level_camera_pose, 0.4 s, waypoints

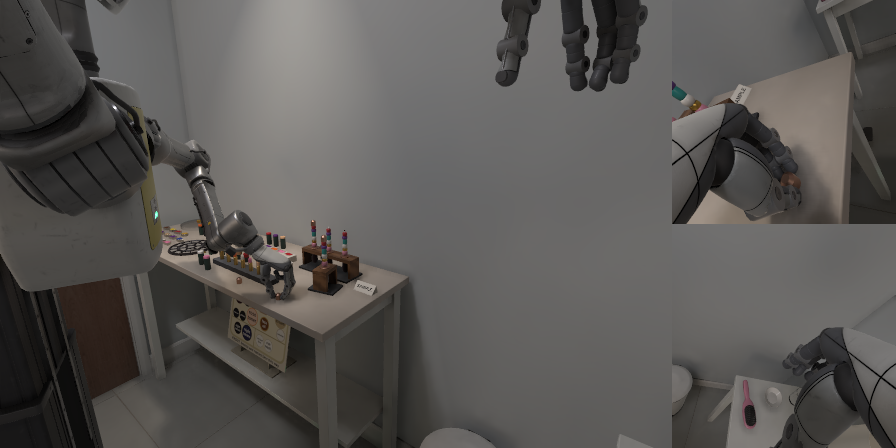R 199 -40 359, 0 100 0, 91 0 42, 104, tips 9 -10 133, 25 112 135, 7 113 135, -11 113 131. L -183 481 956, 0 100 0, -100 0 4, 12, tips 16 -36 135, 26 -65 135, 7 -63 136, -11 -44 72. Base. Camera 1298, -1 27 96, 100 2 0
R550490340500600500591500542104t500500500i500500500m500500500r500500500 L454620489500600500400500504012t500500500i500500500m500500500r500500500 B500500500

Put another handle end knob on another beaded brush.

L455620489500600500400500504000t501493498i500501500m499503498r500500497
